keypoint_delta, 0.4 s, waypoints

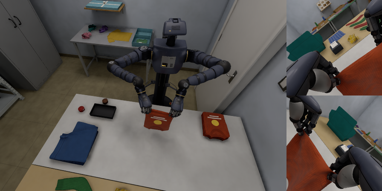R 52 796 501, 14 98 -17, 34 -20 -92, 1, tips 17 36 125, 22 53 126, 2 51 126, -13 47 122, -28 49 109. L 205 795 475, -14 98 -17, 29 21 93, 2, tips 15 -36 125, 21 -54 127, 2 -53 127, -13 -46 121, -28 -48 109. Base. Camera 1908, 1 78 63, 100 -2 0

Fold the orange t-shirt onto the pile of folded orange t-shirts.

R512499493502498481496498488t503535482i497478490m503490495r500500500l500500500 L510499473490498489490498499t505464482i498523489m503511494r500499500l500500500 B500500500
